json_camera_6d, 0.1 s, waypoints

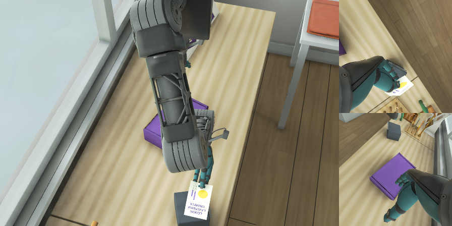R 61 -144 1741, 23 30 93, -34 92 -21, 90, tips 15 -6 124, 21 99 126, 4 99 125, -13 100 122. L 111 240 1433, -19 95 -24, -25 -28 -93, 0, tips 16 -41 124, 21 -52 125, 4 -51 125, -13 -47 121. Base. Camera 1455, -2 -62 -78
{"right": {"position": [0.061, -0.144, 1.741], "rotation": [0.910, 0.268, -0.315, -0.342, 0.916, -0.209], "gripper": 0.090, "thumb": [0.015, -0.006, 0.124], "index": [0.021, 0.099, 0.126], "middle": [0.004, 0.099, 0.125], "ring": [-0.013, 0.100, 0.122]}, "left": {"position": [0.111, 0.240, 1.433], "rotation": [0.951, 0.115, -0.287, -0.247, -0.279, -0.928], "gripper": 0.000, "thumb": [0.016, -0.041, 0.124], "index": [0.021, -0.052, 0.125], "middle": [0.004, -0.051, 0.125], "ring": [-0.013, -0.047, 0.121]}, "base": [0.000, 0.000, 0.000]}

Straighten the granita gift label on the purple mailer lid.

{"right": {"position": [0.062, -0.144, 1.741], "rotation": [0.911, 0.267, -0.315, -0.340, 0.918, -0.203], "gripper": 0.090, "thumb": [0.015, -0.006, 0.124], "index": [0.021, 0.099, 0.126], "middle": [0.004, 0.099, 0.125], "ring": [-0.013, 0.100, 0.122]}, "left": {"position": [0.080, 0.210, 1.452], "rotation": [0.957, -0.291, 0.004, -0.066, -0.233, -0.970], "gripper": 0.000, "thumb": [0.016, -0.053, 0.120], "index": [0.020, -0.047, 0.123], "middle": [0.005, -0.047, 0.123], "ring": [-0.013, -0.047, 0.121]}, "base": [0.000, 0.000, 0.000]}
